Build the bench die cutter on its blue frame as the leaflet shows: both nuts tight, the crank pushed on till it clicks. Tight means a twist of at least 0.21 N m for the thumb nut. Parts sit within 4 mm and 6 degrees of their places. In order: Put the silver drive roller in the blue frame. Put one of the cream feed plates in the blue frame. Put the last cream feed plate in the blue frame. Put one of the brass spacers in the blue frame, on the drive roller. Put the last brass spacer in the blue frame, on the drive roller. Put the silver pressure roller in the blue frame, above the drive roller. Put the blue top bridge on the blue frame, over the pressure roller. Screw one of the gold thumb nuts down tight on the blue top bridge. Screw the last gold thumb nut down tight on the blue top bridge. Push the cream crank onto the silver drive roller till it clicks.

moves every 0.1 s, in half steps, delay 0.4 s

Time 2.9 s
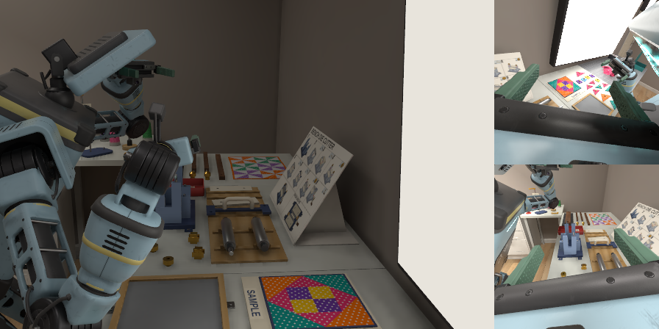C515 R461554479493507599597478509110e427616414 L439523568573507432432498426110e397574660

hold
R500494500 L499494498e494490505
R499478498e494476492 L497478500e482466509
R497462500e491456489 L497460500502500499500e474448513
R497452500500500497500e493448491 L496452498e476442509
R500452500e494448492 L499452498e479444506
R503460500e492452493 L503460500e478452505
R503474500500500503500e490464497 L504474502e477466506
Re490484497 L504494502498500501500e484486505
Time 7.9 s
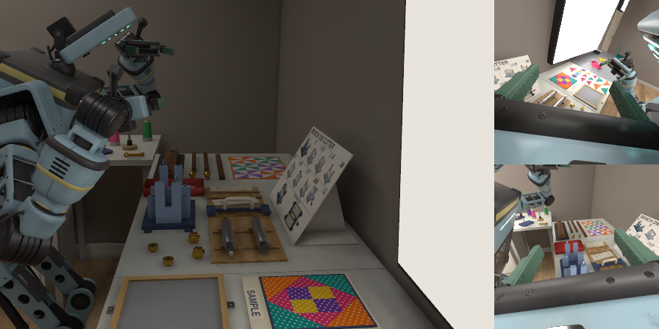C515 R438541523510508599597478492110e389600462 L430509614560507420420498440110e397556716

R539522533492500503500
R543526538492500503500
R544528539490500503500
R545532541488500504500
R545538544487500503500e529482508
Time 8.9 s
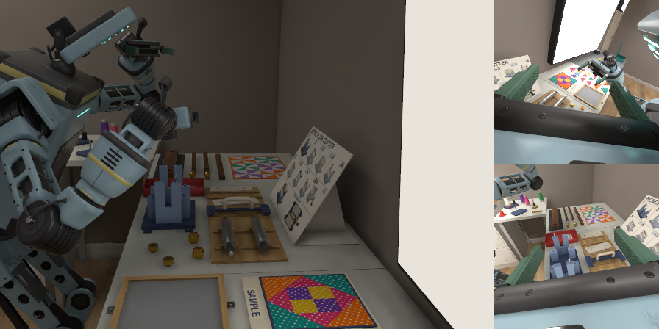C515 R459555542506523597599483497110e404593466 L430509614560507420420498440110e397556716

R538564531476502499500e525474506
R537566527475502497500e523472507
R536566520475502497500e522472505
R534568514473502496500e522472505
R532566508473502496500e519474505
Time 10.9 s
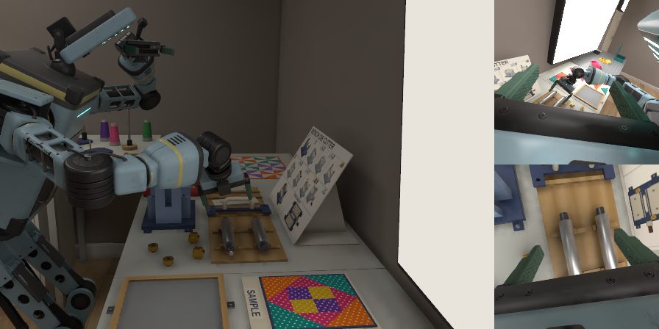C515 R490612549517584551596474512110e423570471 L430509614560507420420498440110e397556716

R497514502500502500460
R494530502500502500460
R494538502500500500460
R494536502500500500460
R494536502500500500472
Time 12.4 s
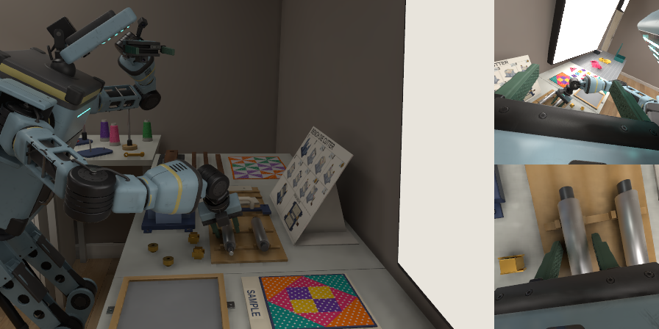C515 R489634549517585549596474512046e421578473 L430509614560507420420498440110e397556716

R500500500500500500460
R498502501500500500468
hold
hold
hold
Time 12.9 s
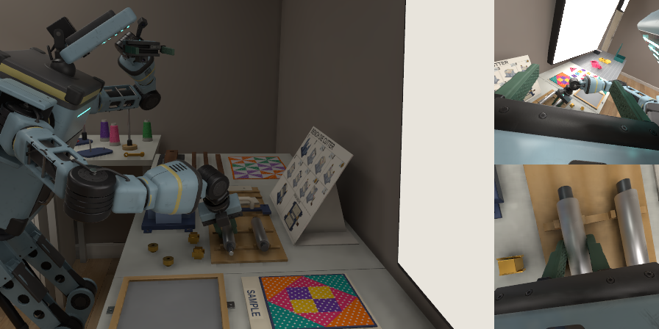C515 R489634549518585549596474511031e421578473 L430509614560507420420498440110e397556716

hold
R498480501
R497456502
R493424511e507464492
R481406518
R468410531
R460420540
R453430547500498500500
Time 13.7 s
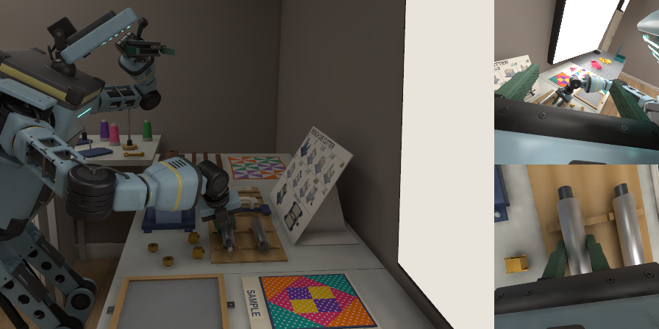C515 R488627550517585549596475511031e422575472 L431509614560507420420498440110e397556716

R449434551
R445440554
R444444555
R441450557
R440454560
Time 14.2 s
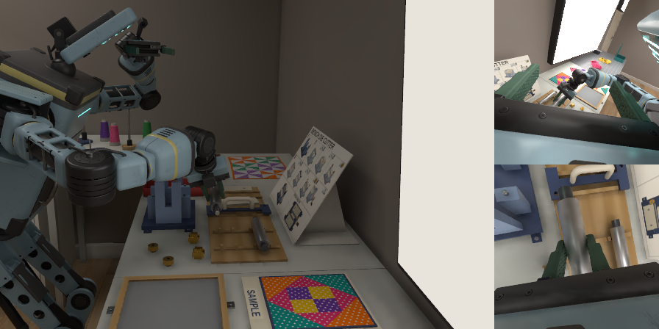C515 R477607561517585549596475511031e423568472 L430509614560507420420498440110e397556716

R440458560
R439462561e527480534
R436468561e529480543
R435474562e531486552
R436490564e531494555
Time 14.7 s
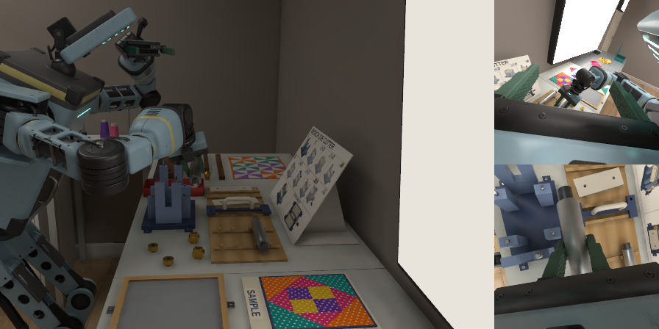C515 R460594579517585549596474511031e429564479 L430509614560507420420498440110e397556716

R440504560e528500557
R457518542e517508538
R473528521e506514521
R489520506e501512507
Re500502500
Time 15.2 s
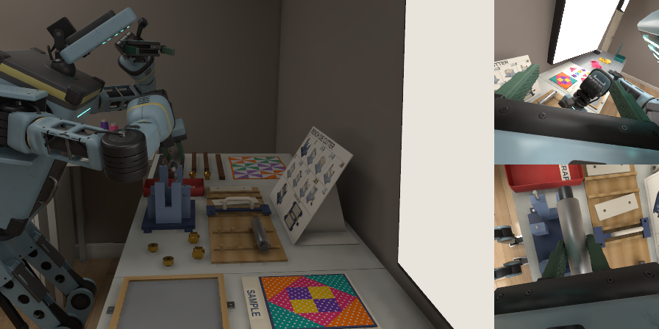C515 R444592595517585549596474511031e437562493 L430509614560507420420498440110e397556716

hold
hold
R502512499
R503530498
R500532497
R500524497
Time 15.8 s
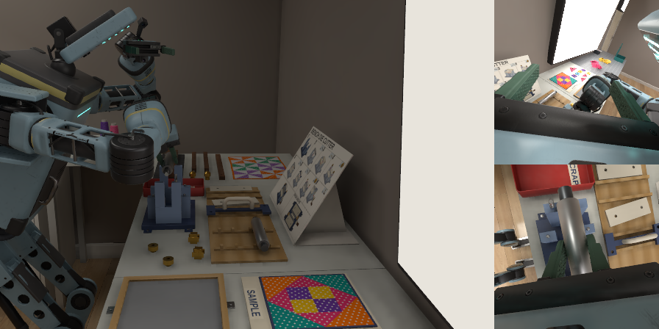C515 R441596598517585549596474511031e438565496 L430509614560507420420498440110e397556716

R499522498
R499522498
R500532497e495514497
R500546497e493522495
R499552498e492528496
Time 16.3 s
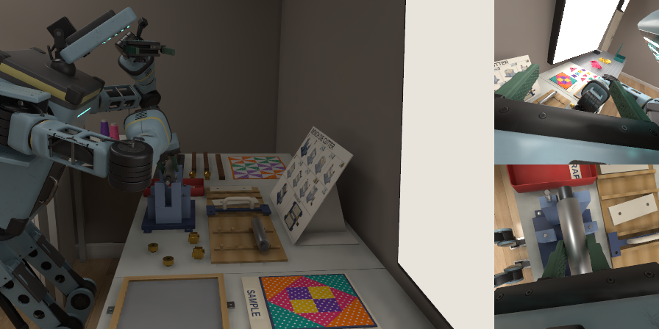C515 R441605598517585549596474511031e437570495 L430509614560507420420498440110e397556716

R499550498e490526497
R499534498e493518498
R499520498e496510498
R499506498e500502500
Re500498500
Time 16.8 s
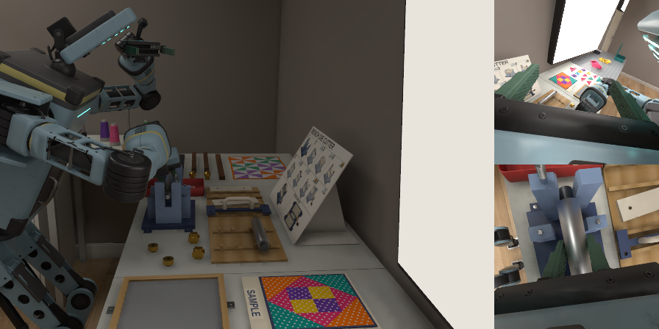C515 R441617598517585549596474511031e434577494 L430509614560507420420498440110e397556716

hold
hold
R499494498
hold
hold
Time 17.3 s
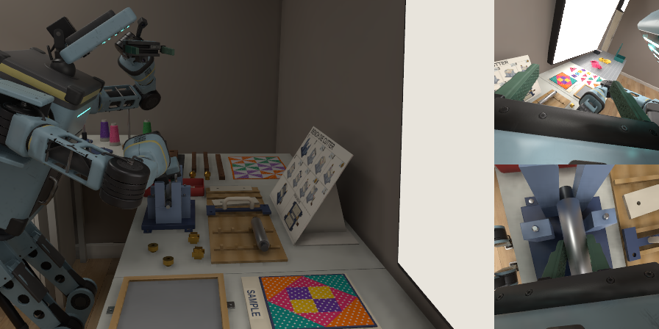C515 R441622598517585549596474511031e434579494 L430509614560507420420498440110e397556716

hold
R500500500500500500513
hold
hold
hold
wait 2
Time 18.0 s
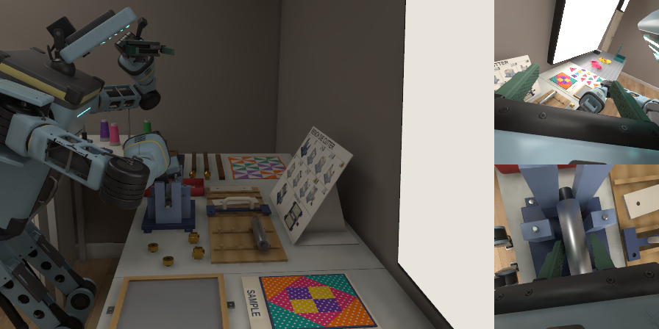C515 R441622598517585549596474511044e434579494 L430509614560507420420498440110e397556716

R494478499
R490454497500502500500
R493436498500506500500
R501426492500514503489
R512418473499526506500
R520420451499538506500e500446474
R526434430499546506500
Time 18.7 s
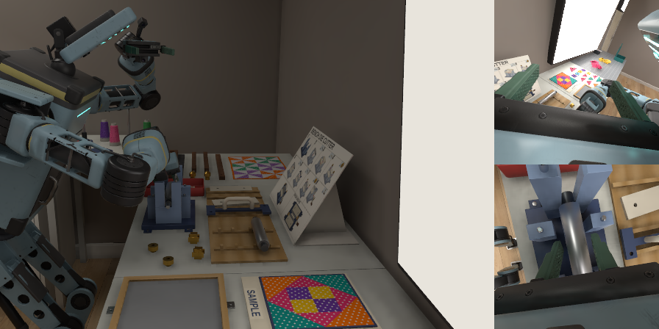C515 R440615597518585549596475510044e435575494 L430509614560507420420498440110e397556716

R535452416501550507500
R538470406502552509500
R538484400502556509500
R540496399502558509500
R538506400503558508500e454492442
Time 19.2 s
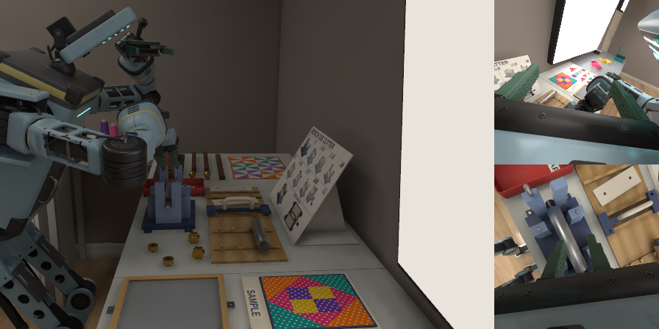C515 R445595585529586541595479478033e433563485 L430509614560507420420498440110e397556716

R538514400505560506500e450494440
R537520402505560506500
R537530405506558508500
R536538407507556505500
R534548411507554502500
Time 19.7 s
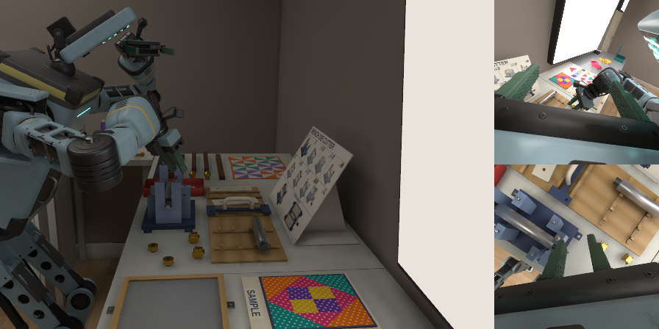C515 R456593557540588525571487431033e421561468 L430509614560507420420498440110e397556716

R529556418507552502500
R525568429507546502500
R521574443506540501500
R513568464504530502500
R505554483503520500500e498510501
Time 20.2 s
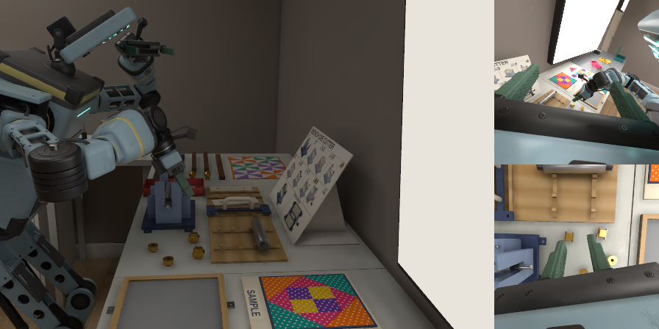C515 R466604532544589507525496403033e408564458 L430509614560507420420498440110e397556716

R502530496500510500500
hold
R500500500500500500500
hold
L503500500500498500460
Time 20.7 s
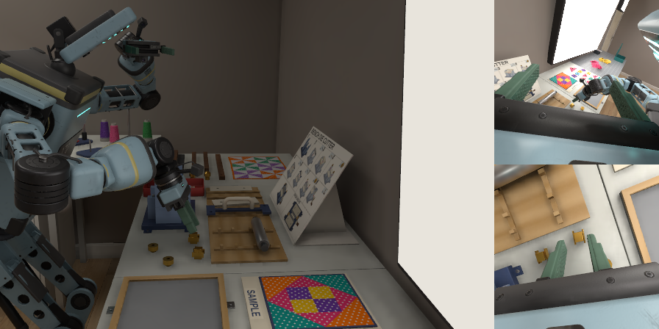C515 R469621521544590498495500400033e405568456 L430509614560507420420498440110e397556716

L515502509502490503460
L526508517507478505460
L541530526509464508460
L550552534513452513460
L553562537512444516470
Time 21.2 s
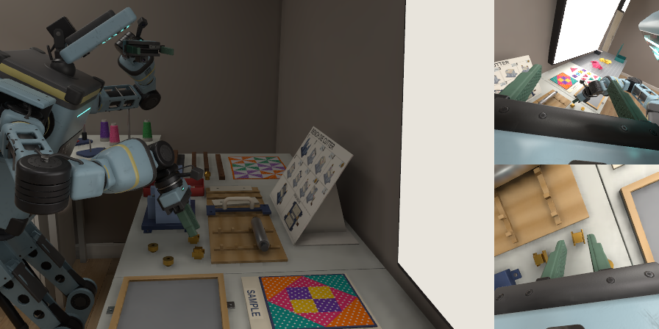C515 R470621521544590498495500400033e405568456 L432509615563508422422497437089e397555716

L550564537509440518500
R500500500 L544564536509438521500
L539562536507438522500
L536560535505438522500e543462445
L535560534502438522500e531446449
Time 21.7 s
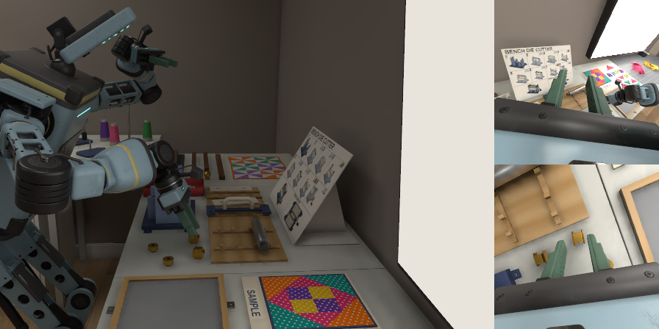C515 R470621521544590498495500400033e405568456 L444523624588524459459497409030e401548713

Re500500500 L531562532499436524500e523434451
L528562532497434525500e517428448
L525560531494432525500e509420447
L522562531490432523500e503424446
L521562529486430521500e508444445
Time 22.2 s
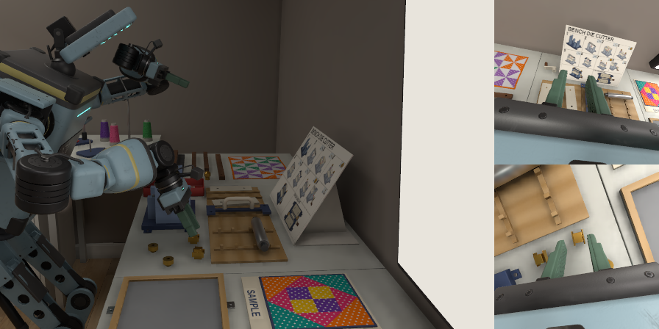C515 R469621521544590498495500400033e406568456 L454540634588545514517497402030e410536700

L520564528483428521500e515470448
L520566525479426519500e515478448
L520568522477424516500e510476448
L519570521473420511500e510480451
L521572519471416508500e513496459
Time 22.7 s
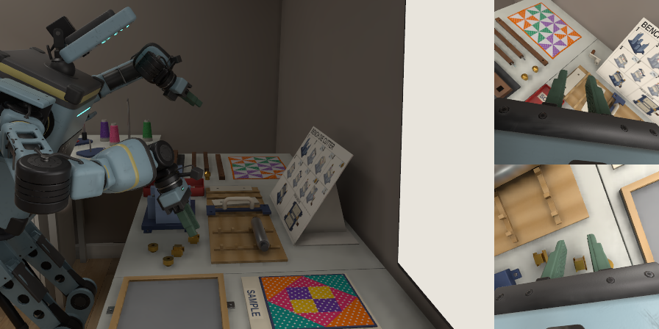C515 R469621521544590498495500400033e405568456 L461559643546566559580499440030e413519685

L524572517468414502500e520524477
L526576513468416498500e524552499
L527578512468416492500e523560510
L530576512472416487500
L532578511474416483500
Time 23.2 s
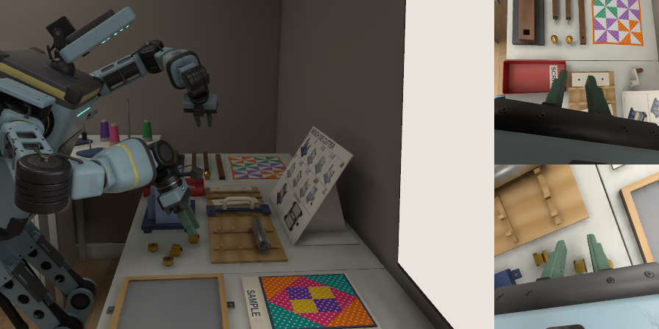C515 R469621521544590498495500400033e405568456 L466576648497583556600498508030e417518673

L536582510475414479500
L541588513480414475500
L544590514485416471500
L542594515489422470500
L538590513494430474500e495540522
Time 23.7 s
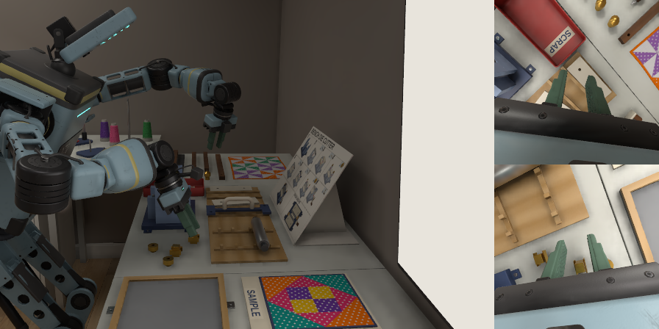C515 R470621521544590498495500400033e405568456 L475598651478596518562499579030e422535679

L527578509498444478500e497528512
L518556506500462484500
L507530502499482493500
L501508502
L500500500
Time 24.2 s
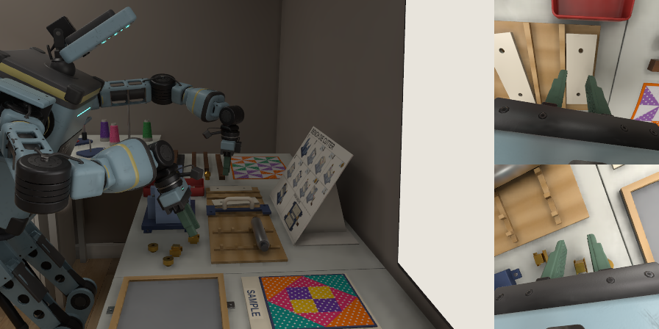C515 R470621521544590498495500400033e405568456 L486622655496600500496500600030e421547686

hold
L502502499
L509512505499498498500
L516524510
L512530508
